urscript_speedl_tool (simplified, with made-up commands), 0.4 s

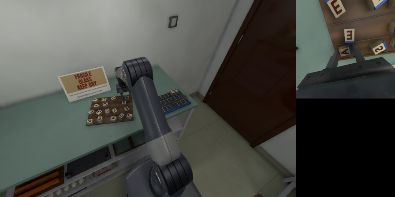R -165 634 611, 0 100 1, -97 0 -26, 46. Base. Head -26 47. Camera 1522, 0 73 68, 100 0 0

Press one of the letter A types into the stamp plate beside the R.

speedl(in_tool([0.000, -0.001, 0.006, -0.01, 0.00, 0.00]), a=5)
rq_move(148)
set_base([0.000, 0.000, 0.000])
set_head([0.00, 0.00])
